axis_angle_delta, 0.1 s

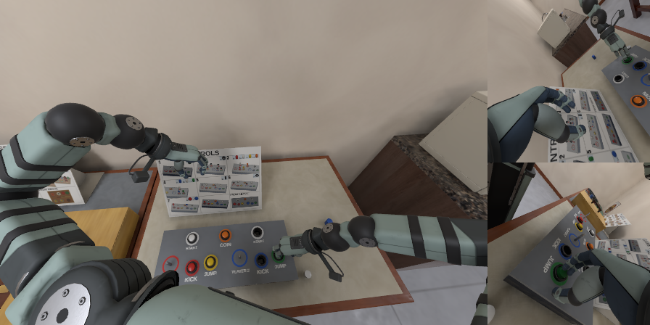R 289 -84 889, 0 0 -100, -21 98 0, 34, tips 12 16 104, 20 63 106, 5 62 105, -8 34 54. L 368 245 1132, 0 0 -100, -64 77 0, 34, tips 13 -16 105, 20 -62 106, 5 -62 106, -8 -34 55. Base. Head 16 49. Camera 128 21 1519, 63 18 -76, 28 -96 0

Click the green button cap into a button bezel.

right position: 0.0 -0.1 -1.0; rotation: -0.91 0.13 0.40 0.1; gripper: 3.4; thumb: 0.0 0.0 0.0; index: 0.0 0.0 0.0; middle: 0.0 0.0 0.0; ring: 0.0 0.0 0.1
left position: 0.0 0.0 0.0; rotation: -0.49 0.85 0.18 0.1; gripper: 3.4; thumb: 0.0 0.0 0.0; index: 0.0 -0.1 0.0; middle: 0.0 0.0 0.0; ring: 0.0 0.0 0.0
base: 0.0 0.0 0.0
head: -0.1 0.0
